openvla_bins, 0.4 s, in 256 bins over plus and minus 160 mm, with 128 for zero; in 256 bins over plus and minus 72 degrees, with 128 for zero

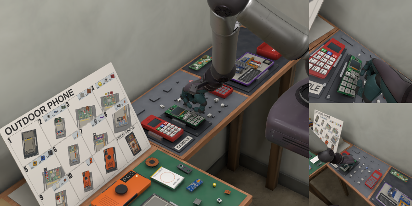R 132 24 1732, 5 81 59, -66 -41 63, 4, tips 18 33 106, 18 61 108, 6 43 74, -10 40 66, -21 39 59. Base. Camera 1071, -2 -81 -58

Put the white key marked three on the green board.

128 134 132 127 127 128 11 128 128 128 128 128 128 128 128 128 128 128 128 128 128 128 128 128 128
